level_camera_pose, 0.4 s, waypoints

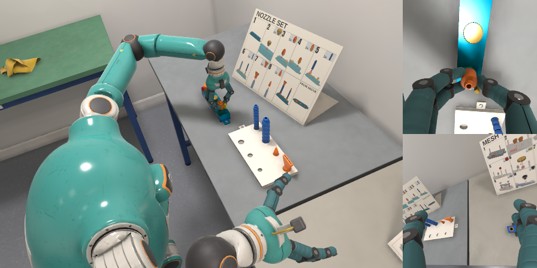R 112 556 299, 69 50 53, 34 42 -84, 126, tips 0 -75 146, 12 74 147, -12 74 147. L -42 821 936, 0 100 0, 92 0 40, 12, tips 0 16 145, 12 -14 147, -12 -13 146. Base. Camera 885, -10 72 69, 99 14 0
R528639325569550553534542416126t500500500i500500500m500500500 L490705484500600500592500540012t500500500i500500500m500500500 B500500500

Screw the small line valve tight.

L490705484500600500589500454000t500470483i500526488m500521489
